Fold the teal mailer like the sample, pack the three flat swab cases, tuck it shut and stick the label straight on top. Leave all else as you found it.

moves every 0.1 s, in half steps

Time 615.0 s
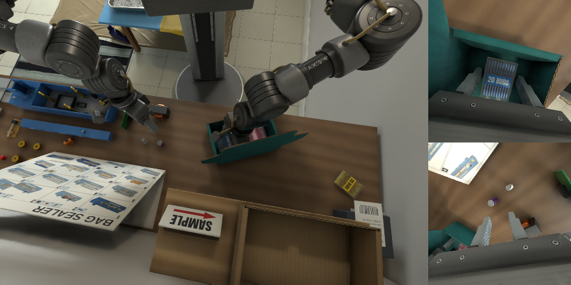C575 R445647303520595476425530559037e373565326 L506666295475596493475500597072e576579324

L506468501497482497500
L516434503491462496500
L535404509485444495500
L558400516482436496500
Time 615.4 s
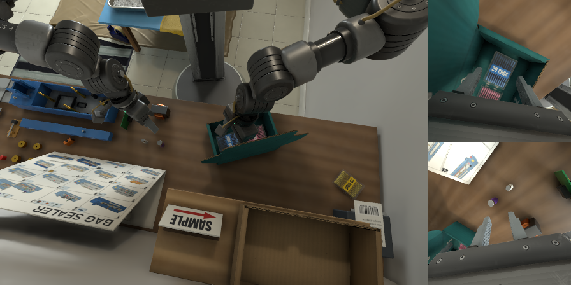C575 R444648303520595476425530559037e373565326 L510653296481596481451508587072e579572325

L580406519482432498500e549424531
L596418520484430501500e549412539
L606432523487430503500e549406547
L613444524487430505500e552414554
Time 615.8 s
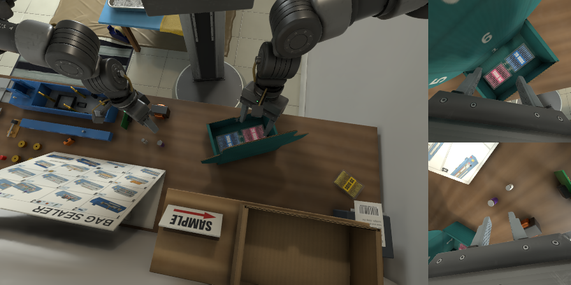C575 R445647303520595476425530559037e373565326 L528638300492593464418515555072e589556333

L620456522488432508500e557428559
L627466517488432510503e562442564
L631478510490434510500e571470562
L632488504489436512506e575496561
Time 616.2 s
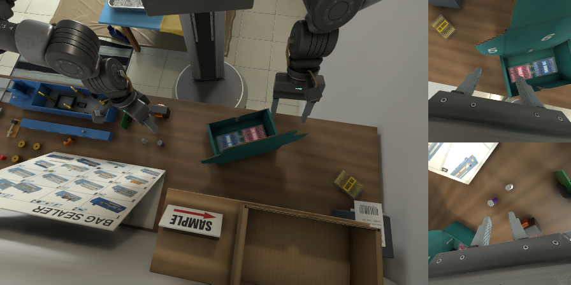C575 R445647303520595476425530559037e373565326 L549632302503590456402512518073e601545345

L634498494489438512500
L632508483489440512503
L630520466489442512500
L621532450489446512503
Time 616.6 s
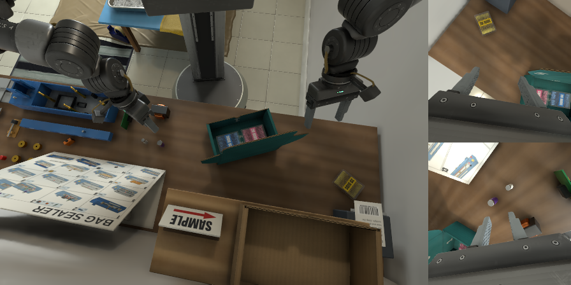C575 R445647303520595476425530559037e373565326 L578634298515587453404502473084e616550355

L609544431492448510500e527544510
L596550416494452509503
L579554400496454507500
L562558391499458504503
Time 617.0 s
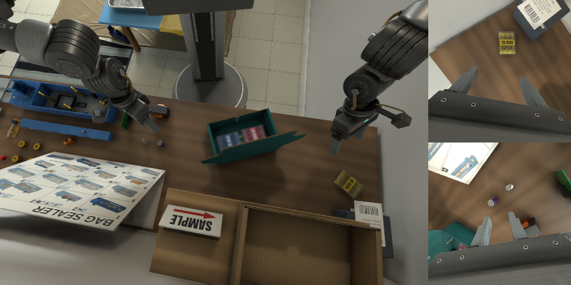C575 R445647303520595476425530559037e373565326 L596644282524587457417495444090e618559354

L547560383504464501500
L535560385507468497500
L524552407507476497500
L514542433505484497500
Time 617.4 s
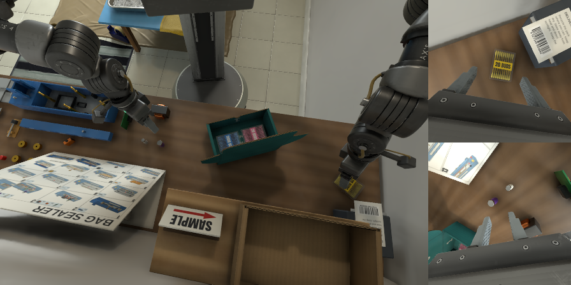C575 R445648303520595476425530559037e373565326 L602653264532588466429498429090e604568339

L506526464503494497500
hold
hold
L496498499500500500500
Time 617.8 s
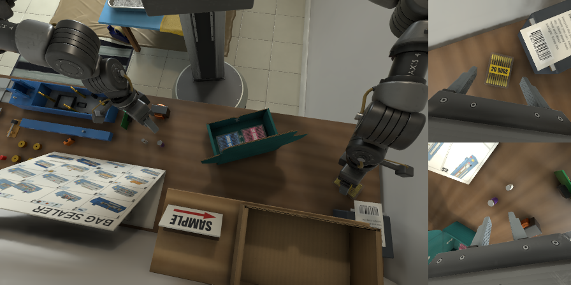C575 R445647303520595476425530559037e373565326 L603657260534588468431500427090e598571335

hold
L498500500
L505514497500500500496
L517534489500502500500
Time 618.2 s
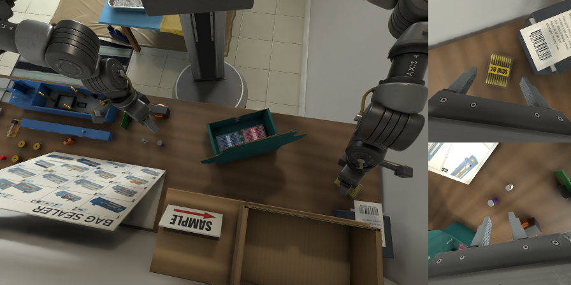C575 R444647303520595476425530559037e373565326 L604658259534588468432500427090e598572334

L524548483
L522546482500500500496
L515532487
L505514495498500500496
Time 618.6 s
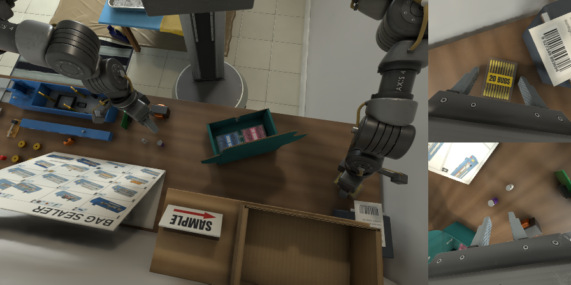C575 R445648303520595476425530559037e373565326 L607666256534588468431500427079e596578332

hold
L500500502500500500496
hold
L500500500500500500496
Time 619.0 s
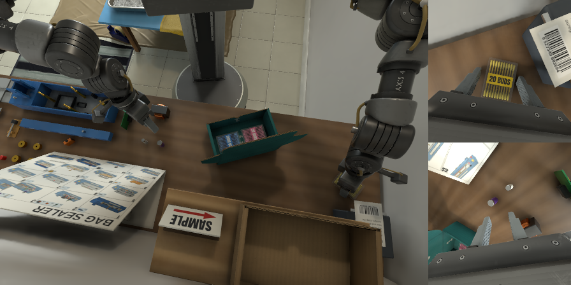C575 R445647303520595476425530559037e373565326 L607666256534588468431500427071e596579332

hold
L500498500500500500496
hold
L500500500500500500496
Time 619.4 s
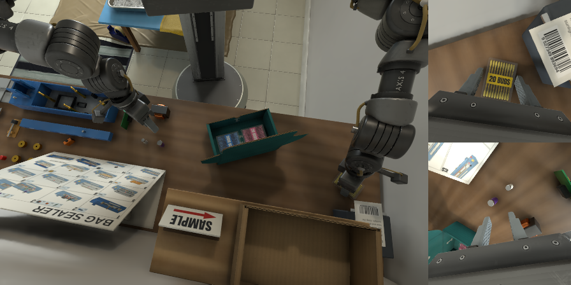C575 R445647303520595476425530559037e373565326 L607666256534588468431500427063e596579332

hold
L500500500500500500496
hold
L500500500500500500496
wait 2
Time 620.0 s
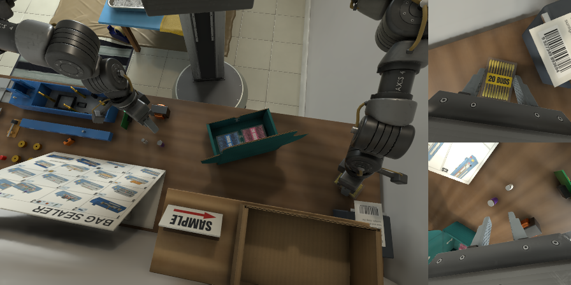C575 R445647303520595476425530559037e373565326 L607666256534588468431500427059e596579333

L493492513502506500500
L483478533504516501500
L466462562507530504500
L451452594513546505500
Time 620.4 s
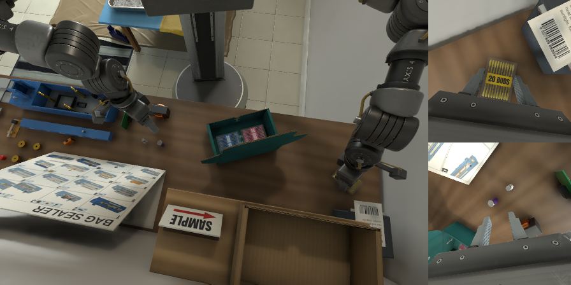C575 R445648303520595476425530559037e373565326 L604663261531589467425501434059e602574337

L437448613518558504500
L429448620518566502500
L423452612518572500500
L418454607516576499500
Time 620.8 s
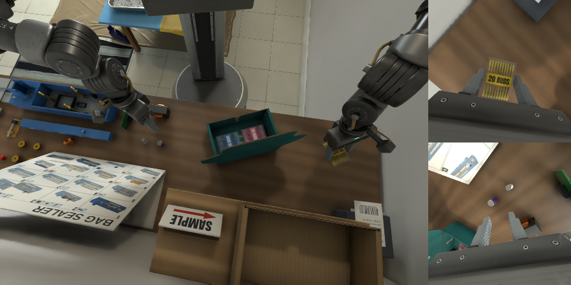C575 R445647303520595476425530559037e373565326 L592653283516593467405506471059e616564350

L411456600515578499500
L404456594512580501500
L394460584512582503500
L385464571510582502500
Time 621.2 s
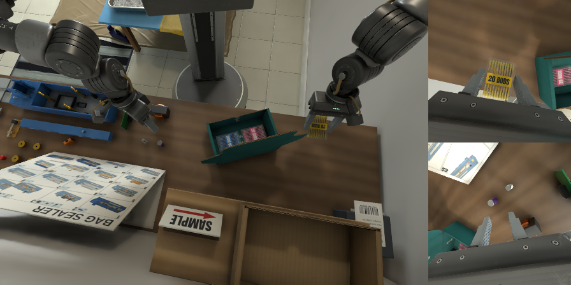C575 R445647303520595476425530559037e373565326 L574645301500595470403507522059e620559356

L374472555505582505500e479476485
L367478537503582507500e467480471
L359488517500580510500e456492456
L356498494495578513500e449508444
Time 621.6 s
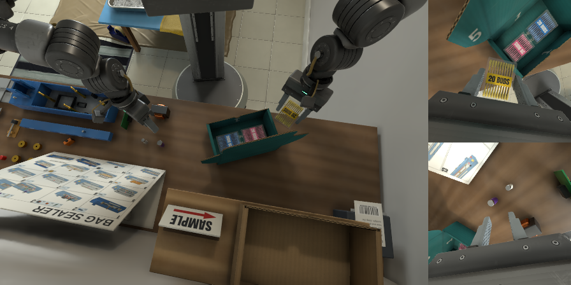C575 R445647303520595476425530559037e373565326 L550640309482596477428503569059e614555351

L359512472494572519500e444528439
L363522452491568523500e442540438
L383526444491558523500
L411524448491542521500
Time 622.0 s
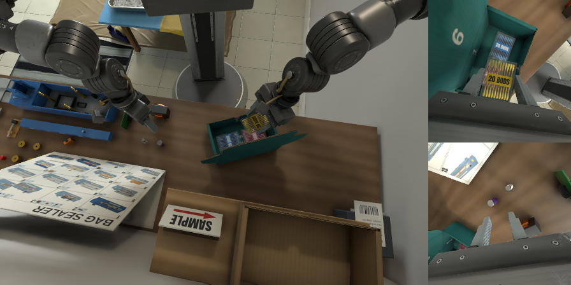C575 R445648303520595476425530559037e373565326 L524644302462591486465500594059e603561340

L446516464495524515500
L475508482498512508500
hold
hold
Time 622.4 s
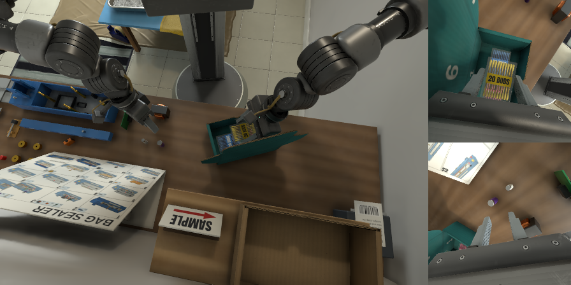C575 R445647303520595476425530559037e373565326 L517646297454588489476500597059e600565336

hold
L500528500
L500556500
L500574500
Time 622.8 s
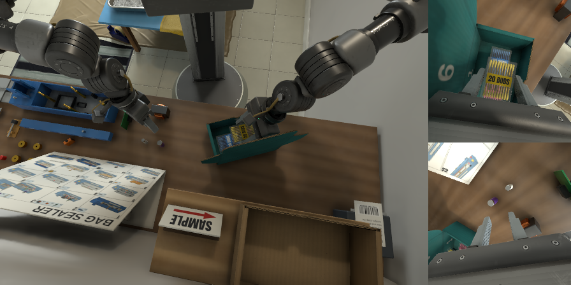C575 R444647303520595476425530559037e373565326 L517651298455588489476500597059e599568336

L500568498
L500552500
L500534502498498500512
L500516502
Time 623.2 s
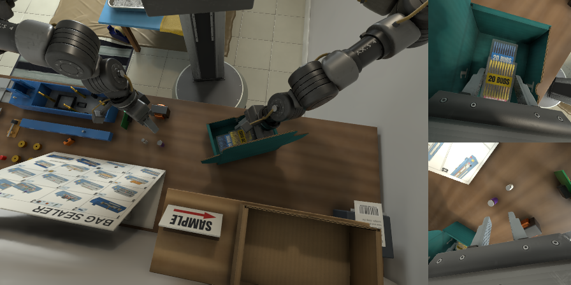C575 R445647303520595476425530559037e373565326 L517661297454588489476500597059e599576334

L500506502500500500500
hold
hold
hold
